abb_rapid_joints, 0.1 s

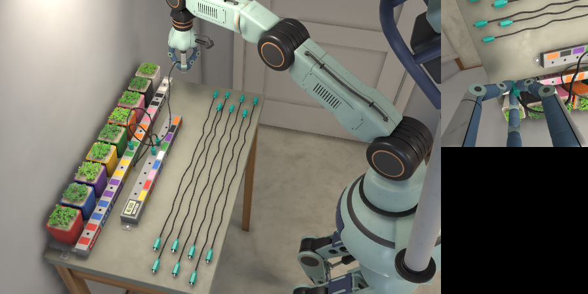R joints 27 54 33 7 85 -75, 601 -294 996, 3 4 -100, 67 74 5, 7, tips 0 -13 144, 10 5 144, -10 5 144. Torso joints 250. Base. Camera 214 810 1909, 16 -65 -74, -97 -23 0
MoveAbsJ [27.1,53.5,32.9,7.0,85.0,-74.9], vmax, fine, tool0;
g_MoveTo 6.8;
Set_thumb [0.0,-12.9,143.8];
Set_index [9.6,4.6,144.3];
Set_middle [-9.7,4.6,144.2];
Set_torso [249.7];
Set_base [0.0,0.0,0.0];

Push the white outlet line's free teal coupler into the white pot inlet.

MoveAbsJ [28.6,57.2,25.0,12.0,86.3,-63.7], vmax, fine, tool0;
g_MoveTo 36.6;
Set_thumb [0.0,16.3,122.5];
Set_index [-28.4,-14.0,106.3];
Set_middle [28.3,-13.4,107.2];
